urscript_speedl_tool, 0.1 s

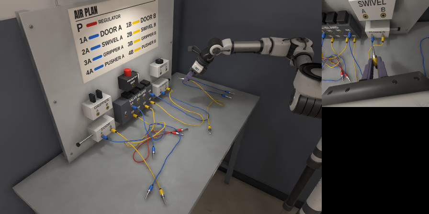R 137 560 1064, -52 83 18, 34 1 94, 12. Base. Camera 1576, 0 57 82, 100 0 0

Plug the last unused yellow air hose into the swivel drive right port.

speedl(in_tool([0.156, 0.053, 0.051, -0.33, 0.00, 0.49]), a=5)
rq_move(255)
set_base([0.000, 0.000, 0.00])
